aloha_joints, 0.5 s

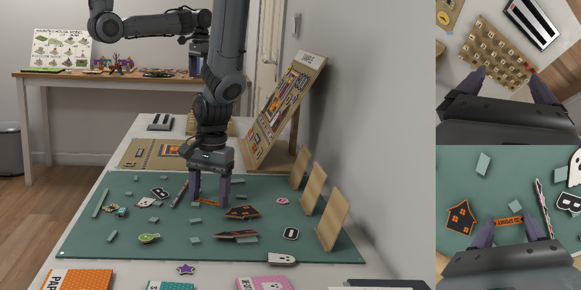R joints -8 69 -71 99 -11 -30 55, 87 -403 818, 0 0 -100, -55 83 0, 61. L joints 0 0 2 101 0 -101 -2, 430 259 993, 0 0 -100, 0 100 0, 94. Torso joints 739. Base. Camera -387 -1173 1214, 52 81 -29, 85 -53 4
[-0.004, -0.001, 0.034, 1.768, -0.002, -1.765, -0.032, 1.00, -0.139, 1.199, -1.243, 1.727, -0.191, -0.524, 0.962, 0.65, 0.739, 0.000, 0.000, 0.000]

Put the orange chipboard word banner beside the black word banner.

[-0.004, 0.000, 0.035, 1.769, -0.002, -1.765, -0.033, 1.00, -0.151, 1.276, -1.233, 1.835, -0.202, -0.553, 0.993, 0.60, 0.739, 0.000, 0.000, 0.000]
